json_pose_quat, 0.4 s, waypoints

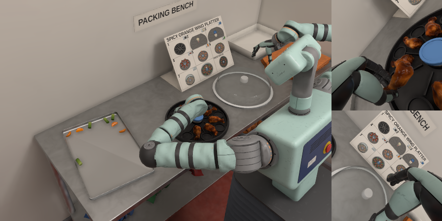R 423 -332 241, 0 0 -100, 100 0 0, 81, tips 13 -10 103, 18 89 104, 3 90 105. L 487 124 63, 2 0 -100, -100 4 -2, 14, tips 13 -26 104, 18 -53 105, 4 -52 105. Base. Camera -245 819 1024, 58 -48 -66, -64 -76 -1
{"right": {"position": [0.423, -0.332, 0.241], "rotation": [0.001, -0.707, -0.707, 0.000], "gripper": 0.081, "thumb": [0.013, -0.010, 0.103], "index": [0.018, 0.089, 0.104], "middle": [0.003, 0.090, 0.105]}, "left": {"position": [0.487, 0.124, 0.063], "rotation": [0.008, -0.693, 0.721, -0.007], "gripper": 0.014, "thumb": [0.013, -0.026, 0.104], "index": [0.018, -0.053, 0.105], "middle": [0.004, -0.052, 0.105]}, "base": [0.000, 0.000, 0.000]}

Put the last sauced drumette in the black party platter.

{"right": {"position": [0.423, -0.332, 0.242]}, "left": {"position": [0.487, 0.126, 0.063], "gripper": 0.000, "thumb": [0.014, -0.037, 0.101], "index": [0.018, -0.045, 0.102], "middle": [0.003, -0.048, 0.103]}}
